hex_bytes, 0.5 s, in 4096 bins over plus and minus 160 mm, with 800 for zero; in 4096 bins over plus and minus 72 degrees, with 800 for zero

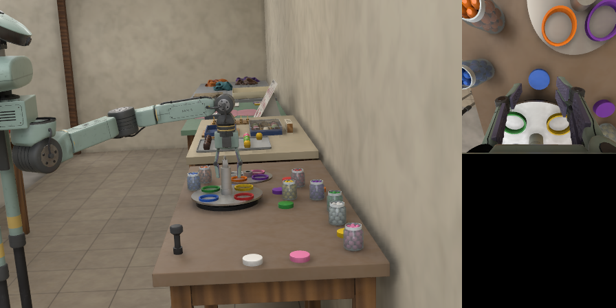R -34 477 2021, 0 100 -1, 100 0 0, 62. Base. Camera 539, -1 20 98, 100 5 0

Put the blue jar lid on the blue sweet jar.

8218018767FB8037FE7AC800800800
